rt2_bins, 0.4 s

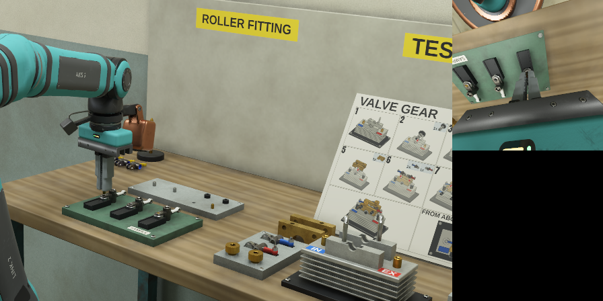R 329 188 60, 0 0 -100, -22 98 0, 5. Camera -470 -1083 551, 64 72 -26, 76 -65 6

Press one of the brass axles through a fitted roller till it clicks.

0 128 128 124 128 128 128 254
